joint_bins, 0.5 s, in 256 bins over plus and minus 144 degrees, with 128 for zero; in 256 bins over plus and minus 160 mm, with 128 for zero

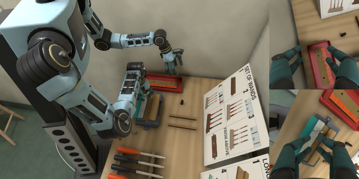R joints 27 13 -75 96 23 -82 60, 337 43 94, 16 12 -98, 96 23 18, 15, tips 18 -16 131, 19 15 131, -19 15 131, -19 -14 131. L joints 12 13 -15 90 17 -71 70, 545 190 130, 43 -15 -89, -54 -84 -12, 66, tips 19 41 131, 19 -41 131, -19 -41 131, -19 41 131. Torso joints 852. Base. Camera 276 -602 837, 1 69 -73, 99 -10 -7

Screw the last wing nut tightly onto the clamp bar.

131 149 120 143 128 138 106 52 128 128 128 128 128 128 128 128 128 128 128 128 128 128 128 128 128 128 128 151 128 128 128 128 128 128 128 128 128 128 128 128 128 128 128 128
